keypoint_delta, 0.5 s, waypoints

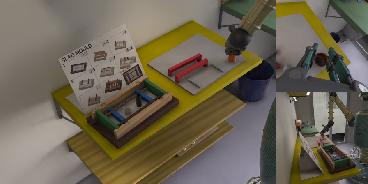R 378 1071 1419, 8 74 67, 99 0 -12, 34. Base. Camera 1141, -5 68 73, 100 7 0

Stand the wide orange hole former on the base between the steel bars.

R441440459500500499491500504 B500500500
